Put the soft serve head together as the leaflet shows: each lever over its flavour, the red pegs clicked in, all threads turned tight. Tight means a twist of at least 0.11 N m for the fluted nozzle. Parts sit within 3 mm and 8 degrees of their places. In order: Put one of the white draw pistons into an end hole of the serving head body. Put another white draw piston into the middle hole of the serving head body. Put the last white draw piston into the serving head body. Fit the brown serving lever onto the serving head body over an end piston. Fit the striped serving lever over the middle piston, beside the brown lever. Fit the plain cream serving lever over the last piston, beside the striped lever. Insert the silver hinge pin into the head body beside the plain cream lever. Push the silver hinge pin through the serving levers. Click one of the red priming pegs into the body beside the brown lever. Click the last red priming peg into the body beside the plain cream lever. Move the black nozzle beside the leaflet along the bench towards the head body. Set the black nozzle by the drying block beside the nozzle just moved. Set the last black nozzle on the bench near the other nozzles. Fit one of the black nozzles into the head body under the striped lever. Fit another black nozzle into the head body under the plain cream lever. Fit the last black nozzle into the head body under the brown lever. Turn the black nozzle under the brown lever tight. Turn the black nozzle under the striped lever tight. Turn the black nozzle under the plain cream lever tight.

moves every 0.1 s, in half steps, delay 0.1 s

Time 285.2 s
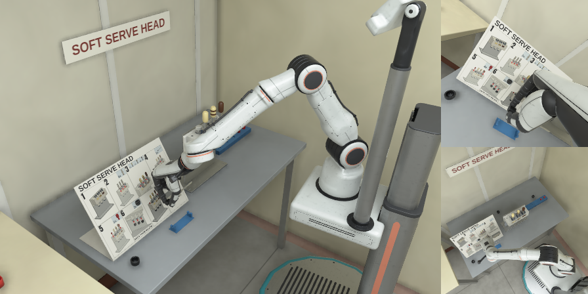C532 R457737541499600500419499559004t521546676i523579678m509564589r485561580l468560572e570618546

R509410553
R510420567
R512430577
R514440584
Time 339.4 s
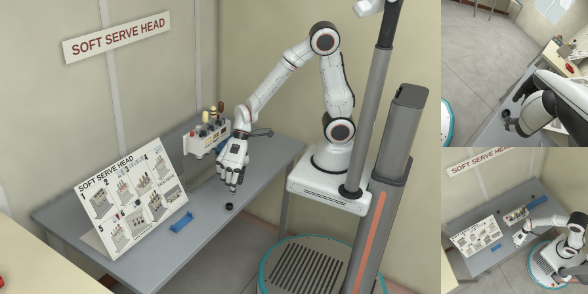C532 R524750579501600501458501409028t521533676i521601678m509562606r486557594l470555584e598606602

R546404517500508497500
R546404517500508497500
R547406520501508496500
R545406524501508496500
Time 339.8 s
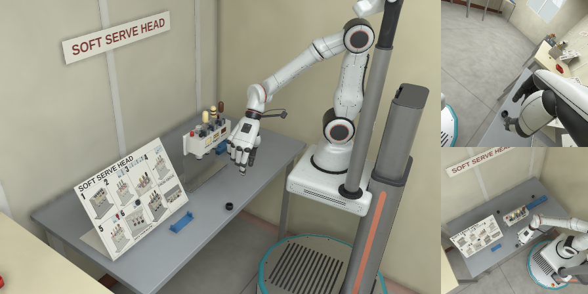C532 R534729582500600500452500412027t521533677i521601678m509562606r486557594l470555584e626604598

R543408533501510496500
R541414544501510496500
R535422560501512496500
R529432576501512496500
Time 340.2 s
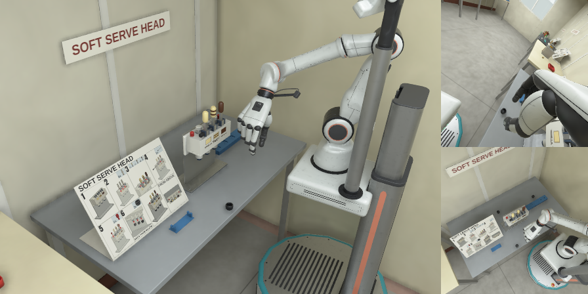C532 R543709589500600500445500416027t521533677i521601678m509562606r486557594l470555584e648608590

R522446589501510496500
R515462598501510496500
R506476604501510496500
R502488609501510496500
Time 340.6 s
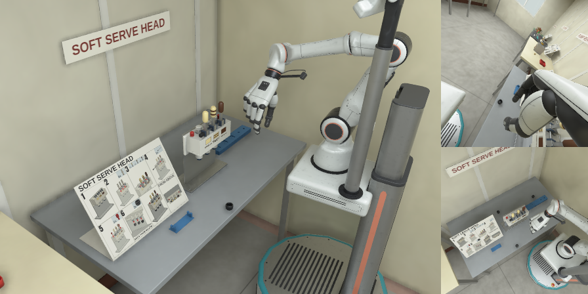C532 R548697607499600500438500421027t521533677i521601678m509562606r486557594l470555584e647609581

R500496609502510494500
R497500609501508496500
R495504611503508497500
R493508611504510498500
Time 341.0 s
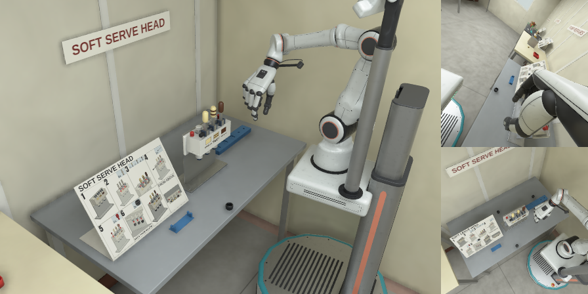C532 R547695629501600499433500426027t521533677i521601678m509562606r486557594l470555584e633605585

R491512607504510498500
R488518607503510500500
R482526605503510500500
R479534602503510500500
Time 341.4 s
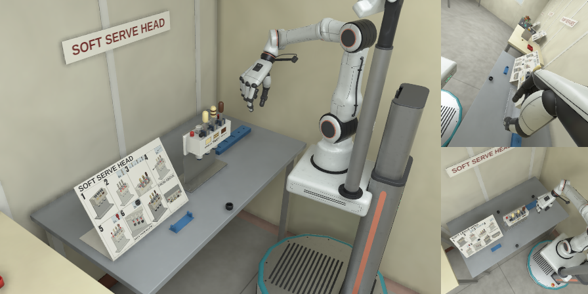C532 R545698652501600499427500431027t521533677i521601678m509562606r486557594l470555584e621604599

R476542596504510501500
R473548591504510501500
R470554585504510501500
R467562583504508501500
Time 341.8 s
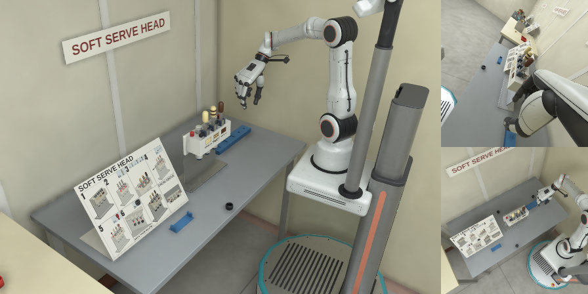C532 R539706673501600499422500437027t521533677i521601678m509562606r486557594l470555584e610606617

R465566576504508501500
R463568572503510503500
R462572570504510504500
R463572569504510504500
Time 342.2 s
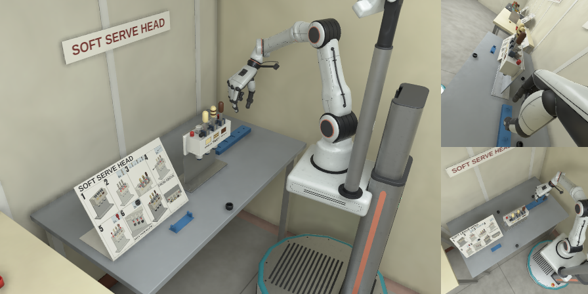C532 R531720690502600498419501442027t521533677i521601678m509562606r486557594l470555584e601613633

R462570568503510503500
R463570569503510503500
R462572568504510504500
R463572569506510502500
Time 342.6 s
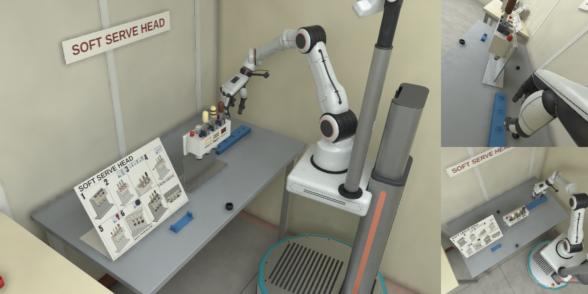C532 R523736704502600498415500448027t521533677i521601678m509562606r486557594l470555584e593624648

R462570568504510504500
R462570568504510504500
R463570569503508503500
R464566565503508503500
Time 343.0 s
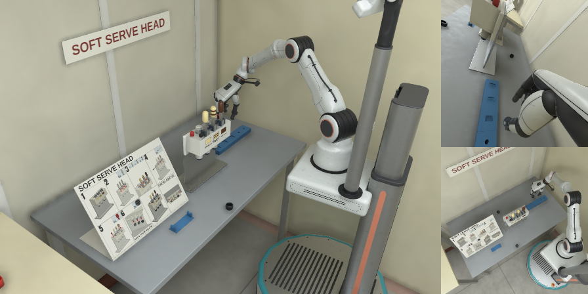C532 R514751719501600499411500454027t521533677i521601678m509562606r486557594l470555584e586639661

R471556551504508504500
R479538535506506502500
R491518519
R498506506503502503500
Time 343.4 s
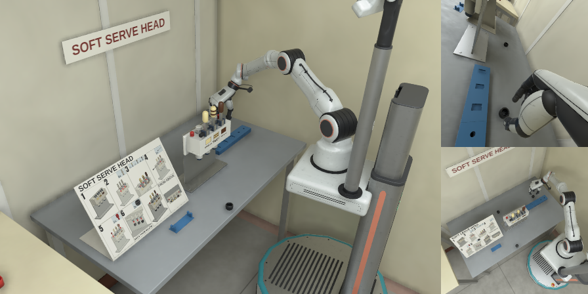C532 R507763731501600499409500458027t521533677i521601678m509562606r486557594l470555584e581655669

hold
hold
hold
hold
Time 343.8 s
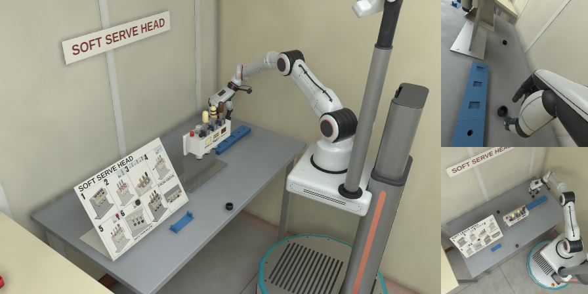C532 R507764732500600500409500459027t521533677i521601678m509562606r486557594l470555584e581655669

R500496497
hold
hold
hold
R505524491
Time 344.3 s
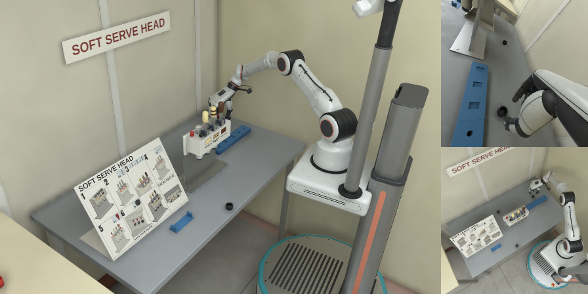C532 R507764731500600500409500459027t521533677i521601678m509562606r486557594l470555584e581655669

R511548488
R509554490
R504542496
R503524497
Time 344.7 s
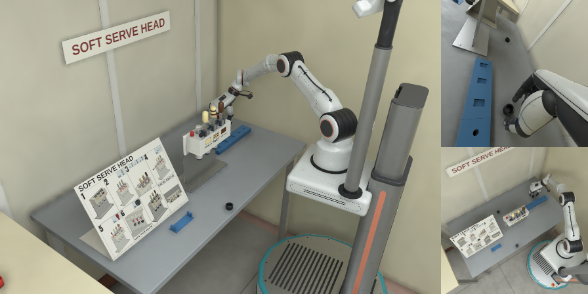C532 R508772730500600500409500459027t521533677i521601678m509562606r486557594l470555584e581658670

hold
hold
hold
Rt500502500i500495499
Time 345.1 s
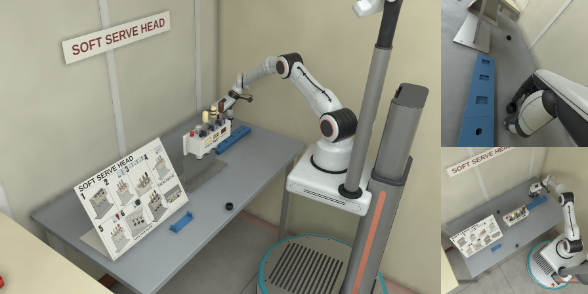C532 R508775730500600500409500459027t521533677i521601678m509562606r486557594l470555584e581659671

Rt500508500i500490500
Rt500511500i501487500
Rt500511500i500495500
Rt500504500i500495500
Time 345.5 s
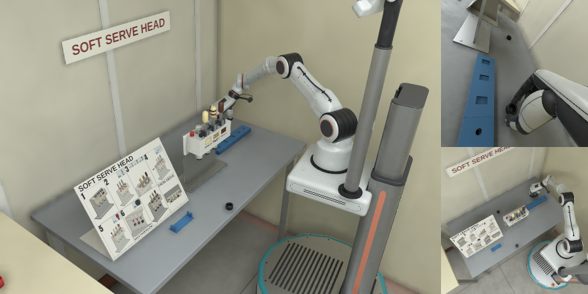C532 R508775730500600500409500459014t521541677i522590679m509562606r486557594l470555584e581659671

Rt501501499i501494498m500500499
Rt501504498i502489497m500500496r500501496l500501497
Rt501510497i502487496m500499495r500500496l501500496
Rt501512497i501490497m500500495r500500496l501501496
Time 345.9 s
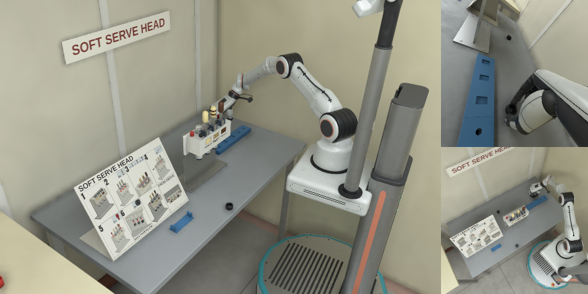C532 R508775730500600500409500459014t522540677i522588678m509562603r486558591l470556582e581659671

Rt501512497m500500495r500500496l501501496
Rm500500496r500501496
Rm500500496r500501496l500501497
Ri502489497m500500496r500501496l500501497
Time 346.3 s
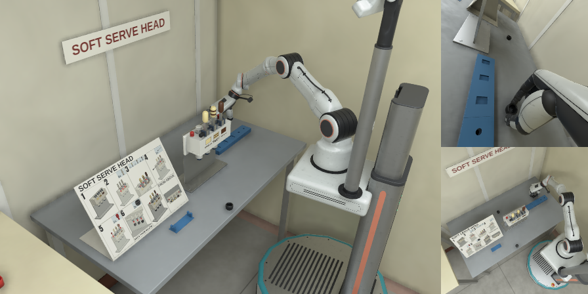C532 R508775730500600500409500459013t522541676i522588678m509562597r486558586l470557578e581659671

R501494499m500500496r500501496l500501497
R501470496m500500496r500501496l500501497
R504442490500498500500m500500496
R513418474500494500500m500501497r499502498l500501498
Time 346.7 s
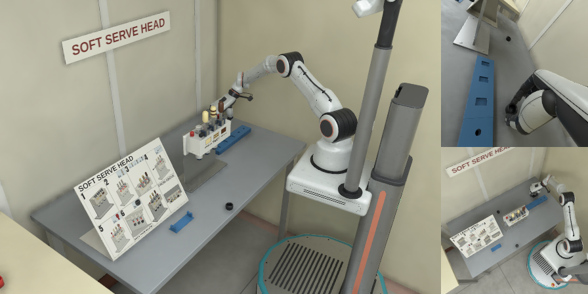C532 R508771730500600500409500459013t522541676i522588678m510562592r486559581l469559574e581658670

R521412455500492500500
R525410445500490500500
R528412442499490499500
R528412442497490497500
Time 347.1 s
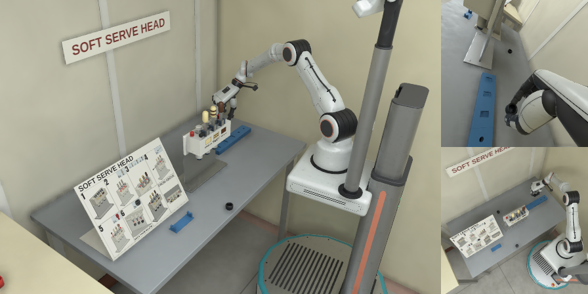C532 R513753720499600501411500454013t522541676i522588678m510563590r485560580l469560572e585642662

R528412442497490497500
R527412439497488497500
R528414442497488497500
R528414442497490497500
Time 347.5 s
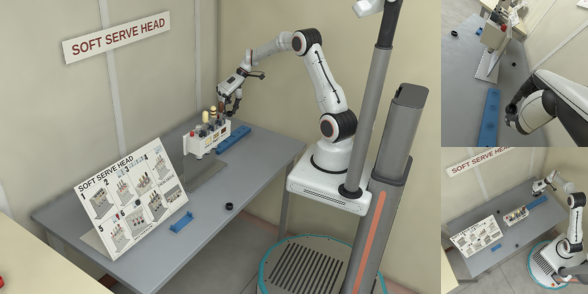C532 R519734708499600502415500447013t522541676i522588678m510563590r485560580l469560572e591627651

R528414442497490497500
R527414436497490497500
R527418433497488497500
R527426428497488497500
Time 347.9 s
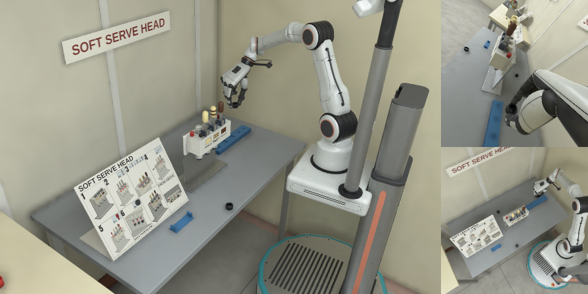C532 R524716695499600502419500441013t522541676i522588678m510563590r485560580l469560572e598616637

R526432422496488499500
R526438413496488499500
R524446409497488497500
R521458404496488496500
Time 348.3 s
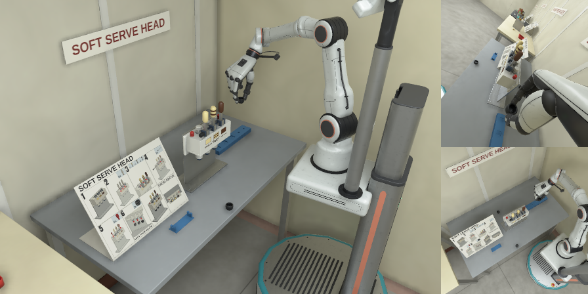C532 R530702678498600502425500434013t522541676i522588678m510563590r485560580l469560572e606608623

R521466398496488496500
R519476394497488497500
R518486395499490499500
R516494394496490499500
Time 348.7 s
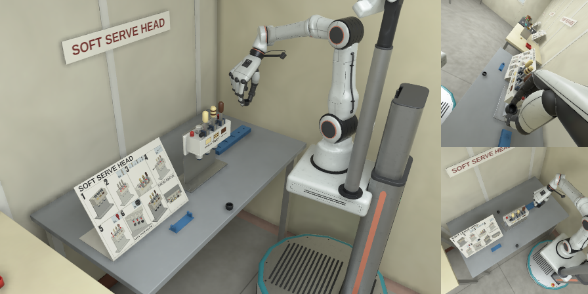C532 R534696657500600502430501428013t522541676i522588678m510563590r485560580l469560572e614604607

R515500393496490499500
R511508397496488499500
R508518398497488500500
R507532399497488500500
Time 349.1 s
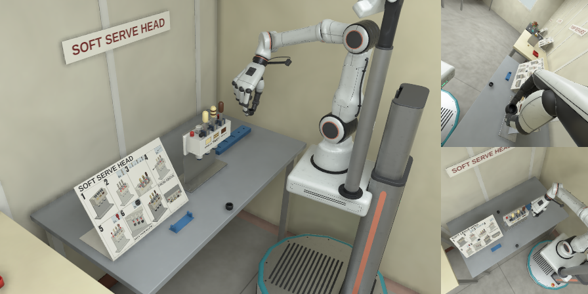C532 R537697634500600501437501423013t522541676i522588678m510563590r485560580l469560572e625604595

R504544405497488500500
R498558415497488500500
R494570425497488500500
R490584435496488502500
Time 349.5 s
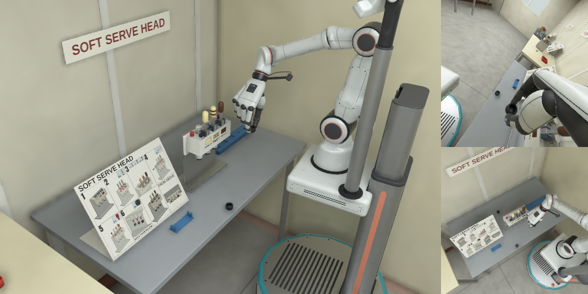C532 R538708615501600502444502417013t522541676i522588678m510563590r485560580l469560572e631604591

R488592447496488502500
R485598460497488503500
R484600467497490503500
R483598471497490503500
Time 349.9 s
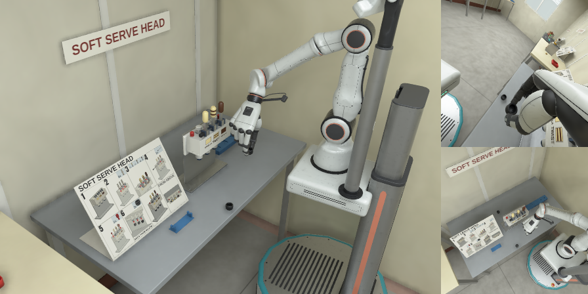C532 R535728604501600501451501413013t522541676i522588678m510563590r485560580l469560572e623604598

R483600471500490503500
R483598471500492503500
R484600473499490504500
R483598474499490504500
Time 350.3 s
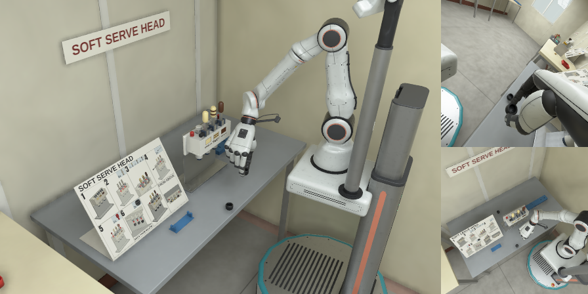C532 R531749597502600500458501409013t522541676i522588678m510563590r485560580l469560572e604605605

R484592475499492504500
R490576478500492503500
R492554485
R497528492499498504500
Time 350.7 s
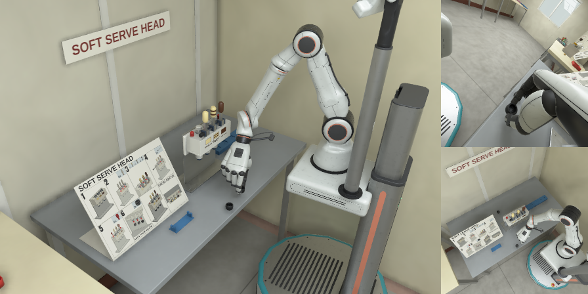C532 R528768592502600500464501407013t522541676i522588678m510563590r485560580l469560572e583613610

R501508499
R503500503500500503500
hold
R501502499
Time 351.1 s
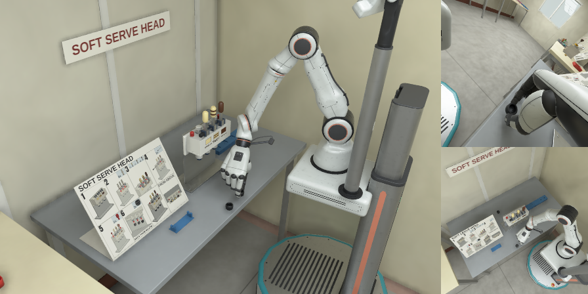C532 R527770592500600500464500407013t522541676i522588678m510563590r485560580l469560572e580615611

R501514496503500497500
R502526491504500496500
R502526494503500497500
R501518499
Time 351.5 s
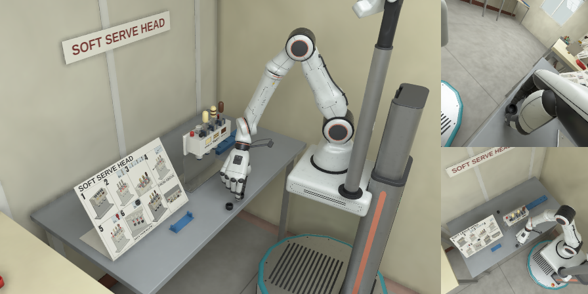C532 R527774590503600502464503407013t522541676i522588678m510563590r485560580l469560572e577616611

R501508501500500500500
Rt502511498i501490498m500501499r500501499
hold
hold
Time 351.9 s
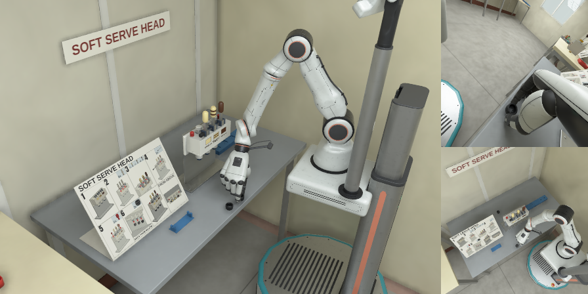C532 R527775590503600502464503407014t522540676i522587678m510564589r486561580l469560572e575617611

Rt501509498i501493498
Rt500503499i500498499
Rt500499500i500501500
Rt500499500i500501500
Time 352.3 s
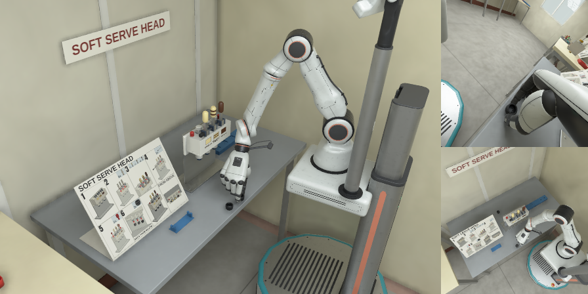C532 R527775590503600502464503407015t522539677i522588678m510564589r486561579l469560572e575617611

Rt500499500i500502500
Rt500498500i499503500
Rt500495500i499509501m500499503r500499502l500499502
Rt500491500i499514501m500497506
Rt500495500i499516501m499498510r500497508l501497507
Rt499500500i499515501m499499506r500498506l501498504
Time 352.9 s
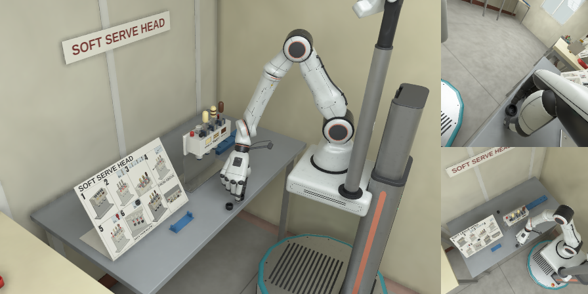C532 R527775591503600502464503407023t522533677i522592677m510563592r486560581l468559573e575617611

Rt500502500i499511501m500500503l501498507
Rt500502500i499509501m500500503r500500503l501499506
hold
Ri499506501m500500506r500500503
